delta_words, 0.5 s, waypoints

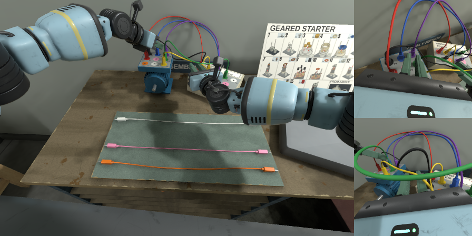R 71 333 538, -29 5 96, 96 -2 29, 18. L -76 293 625, 50 59 63, 79 0 -62, 12. Base. Camera 1349, 0 77 63, 100 0 0

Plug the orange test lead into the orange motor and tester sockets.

R right 68 down 11 near 139 tipnear 21 ccw 7 tipright 25 L left 73 down 14 near 139 tipnear 10 cw 10 tipleft 22 open 7 B500500500
